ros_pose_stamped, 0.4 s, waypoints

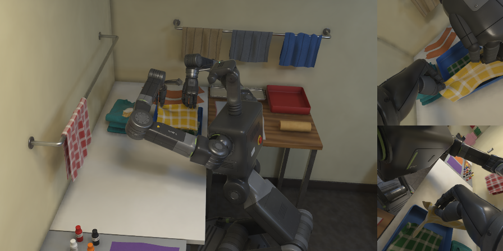R 301 -118 223, 1 1 -100, -36 93 0, 0, tips 15 38 124, 23 53 126, 5 51 127, -13 48 122, -28 49 109. L 444 -63 223, 0 1 -100, -36 93 1, 0, tips 14 -38 125, 17 -52 126, 4 -50 125, -12 -47 121, -28 -49 109. Base. Camera -355 1490 1246, 32 -77 -55, -91 -41 4
right_pose: {position: {x: 0.3014, y: -0.1179, z: 0.2230}, orientation: {x: -0.183, y: 0.983, z: 0.003, w: 0.003}}
right_gripper: {position: 0.0000}
right_thumb: {thumb_x: 0.0153, thumb_y: 0.0378, thumb_z: 0.1243}
right_index: {index_x: 0.0225, index_y: 0.0525, index_z: 0.1260}
right_middle: {middle_x: 0.0046, middle_y: 0.0512, middle_z: 0.1268}
right_ring: {ring_x: -0.0131, ring_y: 0.0484, ring_z: 0.1224}
right_little: {little_x: -0.0276, little_y: 0.0488, little_z: 0.1092}
left_pose: {position: {x: 0.4442, y: -0.0629, z: 0.2234}, orientation: {x: 0.182, y: -0.983, z: -0.003, w: 0.001}}
left_gripper: {position: 0.0000}
left_thumb: {thumb_x: 0.0143, thumb_y: -0.0376, thumb_z: 0.1251}
left_index: {index_x: 0.0173, index_y: -0.0520, index_z: 0.1258}
left_middle: {middle_x: 0.0041, middle_y: -0.0499, middle_z: 0.1252}
left_ring: {ring_x: -0.0121, ring_y: -0.0473, ring_z: 0.1214}
left_little: {little_x: -0.0280, little_y: -0.0493, little_z: 0.1091}
base: {forward: 0.0000, left: 0.0000, turn_left: 0.000}

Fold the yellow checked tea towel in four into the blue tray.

right_pose: {position: {x: 0.3234, y: -0.1784, z: 0.2216}, orientation: {x: -0.182, y: 0.983, z: 0.002, w: 0.002}}
right_thumb: {thumb_x: 0.0176, thumb_y: 0.0609, thumb_z: 0.1150}
right_index: {index_x: 0.0198, index_y: 0.0390, index_z: 0.1199}
right_middle: {middle_x: 0.0049, middle_y: 0.0419, middle_z: 0.1222}
right_ring: {ring_x: -0.0128, ring_y: 0.0474, ring_z: 0.1220}
right_little: {little_x: -0.0275, little_y: 0.0488, little_z: 0.1092}
left_pose: {position: {x: 0.4684, y: -0.1222, z: 0.2218}, orientation: {x: 0.182, y: -0.983, z: -0.003, w: -0.001}}
left_thumb: {thumb_x: 0.0178, thumb_y: -0.0644, thumb_z: 0.1138}
left_index: {index_x: 0.0196, index_y: -0.0360, index_z: 0.1192}
left_middle: {middle_x: 0.0047, middle_y: -0.0441, middle_z: 0.1222}
left_little: {little_x: -0.0275, little_y: -0.0498, little_z: 0.1091}
base: {forward: -0.0002, left: 0.0000, turn_left: 0.000}
